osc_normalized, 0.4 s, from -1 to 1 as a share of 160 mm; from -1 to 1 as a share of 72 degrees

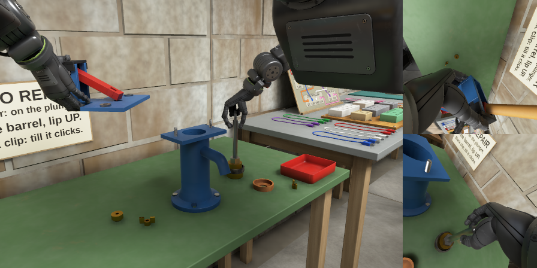R 540 -137 178, -3 -1 -100, 83 55 -3, 21, tips 13 22 104, 20 56 105, 6 56 105, -8 33 55, -18 33 49. L 517 334 349, 75 -66 -7, 12 3 99, 81, tips 13 10 103, 19 -95 102, 4 -94 105, -9 -96 100, -24 -82 89. Base. Camera -193 462 414, 81 -52 -27, -55 -84 -2

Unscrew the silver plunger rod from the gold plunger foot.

[0.004, 0.000, 0.001, -0.002, -0.008, -0.399, 0.71, 0.000, 0.031, 0.000, 0.000, -0.024, 0.000, 0.000, -0.032, 0.000, 0.000, 0.000, 0.000, 0.000, 0.000, 0.000, 0.000, 0.002, -0.001, 0.000, 0.000, 0.000, -0.91, 0.000, 0.000, 0.000, 0.000, 0.000, 0.000, 0.000, 0.000, 0.000, 0.000, 0.000, 0.000, 0.000, 0.000, 0.000, 0.000, 0.000, 0.000]
